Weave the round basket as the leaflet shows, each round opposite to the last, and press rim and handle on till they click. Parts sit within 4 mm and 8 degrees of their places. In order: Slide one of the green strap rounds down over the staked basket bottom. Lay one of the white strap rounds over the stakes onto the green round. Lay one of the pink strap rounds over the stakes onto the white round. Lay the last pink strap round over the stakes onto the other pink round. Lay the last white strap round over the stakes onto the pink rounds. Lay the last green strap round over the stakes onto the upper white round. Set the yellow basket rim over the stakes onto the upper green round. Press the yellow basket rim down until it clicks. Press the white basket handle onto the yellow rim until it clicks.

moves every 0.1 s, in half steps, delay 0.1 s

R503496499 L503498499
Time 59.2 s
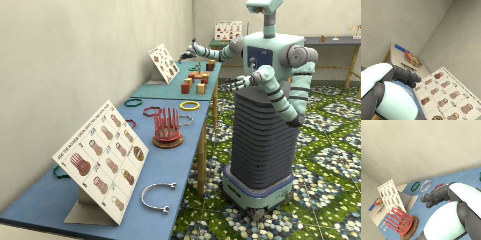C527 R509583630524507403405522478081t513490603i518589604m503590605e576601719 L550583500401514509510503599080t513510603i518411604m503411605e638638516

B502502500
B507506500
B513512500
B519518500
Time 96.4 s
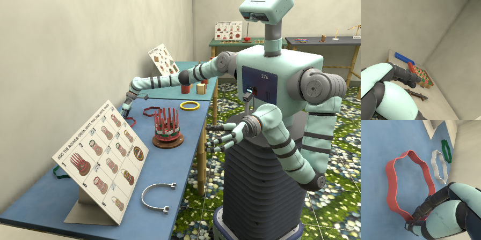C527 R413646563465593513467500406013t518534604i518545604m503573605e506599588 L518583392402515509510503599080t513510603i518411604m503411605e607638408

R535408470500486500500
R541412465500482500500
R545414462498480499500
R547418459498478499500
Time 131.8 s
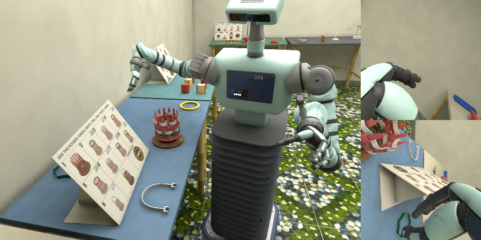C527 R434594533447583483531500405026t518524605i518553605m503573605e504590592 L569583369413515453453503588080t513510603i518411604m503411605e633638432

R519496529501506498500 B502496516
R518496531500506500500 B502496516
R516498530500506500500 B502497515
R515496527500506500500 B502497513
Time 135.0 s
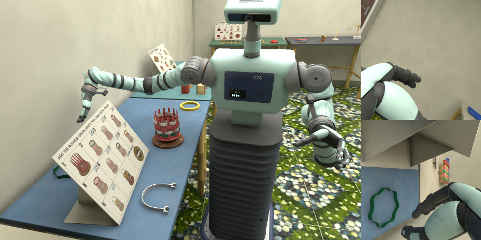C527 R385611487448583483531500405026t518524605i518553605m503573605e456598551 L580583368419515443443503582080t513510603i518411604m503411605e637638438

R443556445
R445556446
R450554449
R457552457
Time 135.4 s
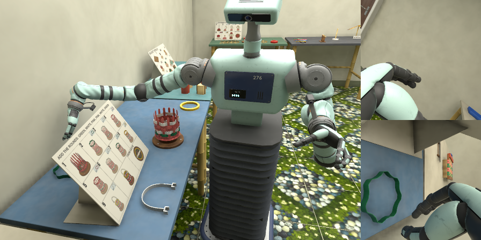C527 R370626473448583482531500405026t518524605i518553605m503573605e449601534 L580583368419515443443503582080t513510603i518411604m503411605e637638439

R467542466
R478532475
R489516488
hold
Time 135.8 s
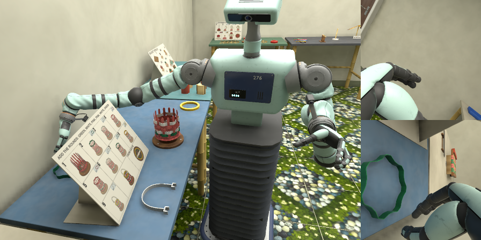C527 R363635466447583482531500405026t518524605i518553605m503573605e445600520 L580583368419515443443503582080t513510603i518411604m503411605e637638439

hold
hold
R504512501
R503528499
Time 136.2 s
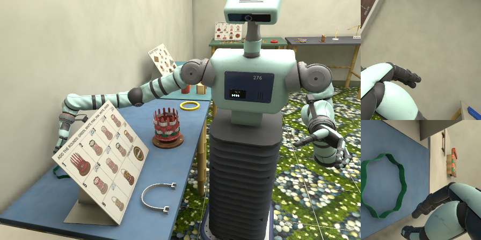C527 R363635465447583483531500405026t518524605i518553605m503573605e445600519 L580583368419515443443503582080t513510603i518411604m503411605e637638439

R503538499500502500500
R504544498
R504544501500502500500
R504540501
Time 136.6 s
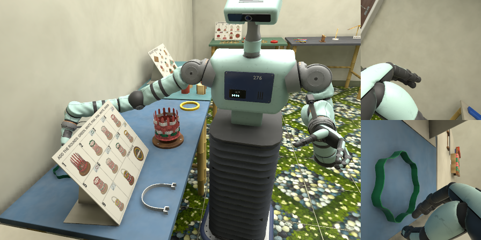C527 R363645465447583483530500405026t518524605i518553605m503573605e446603516 L580583368419515443443503582080t513510603i518411604m503411605e637638439

R503528499
R503516499
R504510501
R503506502
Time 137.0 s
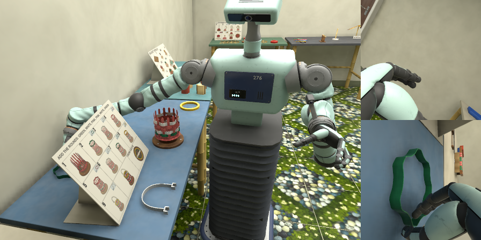C527 R363652465447583483530500404026t518524605i518553605m503573605e447605513 L580583368419515443443503582080t513510603i518411604m503411605e637638439

hold
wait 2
Rt499504500i501496499
hold
Rt499504500i500496499
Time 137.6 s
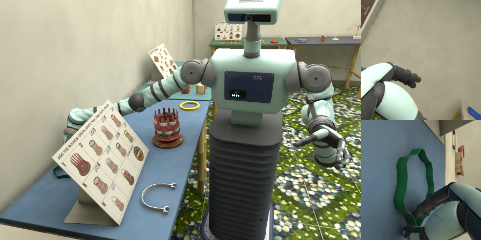C527 R363653465447583483530500404025t517525605i518552605m503573605e447605513 L580583368419515443443503582080t513510603i518411604m503411605e637638439

Rt500505500i500497500
Rt500505500i499497500
Rt501505499i500496499
Rt501506499i499495498
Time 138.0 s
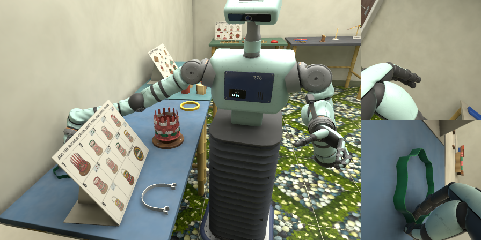C527 R363653465447583483529500404017t517530605i518548605m503573605e447605513 L580583368419515443443503582080t513510603i518411604m503411605e637638439

Ri500495498
Rt501506499
Rt501507498i500496498
hold
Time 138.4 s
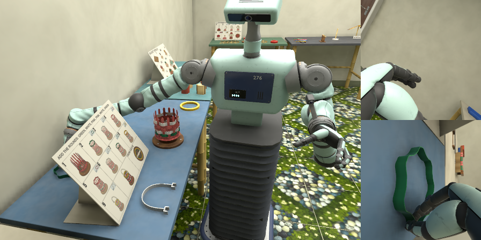C527 R363653465447583483529500404013t517534604i518545604m503573605e447605513 L580583368419515443443503582080t513510603i518411604m503411605e637638439

Rt501505499i499495498
Rt501504499i499496499
R502486501t501503499
R503470502499502502500
